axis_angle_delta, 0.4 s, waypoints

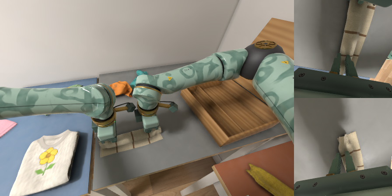R 433 -83 30, 0 0 -100, -100 2 0, 14. L 428 53 30, -1 0 -100, -100 1 1, 14. Base. Head -14 46. Camera 197 -20 455, 68 -17 -72, -25 -97 0

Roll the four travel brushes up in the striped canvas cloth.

right position: -1.1 -0.1 -0.2; rotation: -0.59 -0.80 -0.09 0.1
left position: -1.0 0.0 -0.1
base: 0.0 0.0 0.0
head: 0.2 0.1
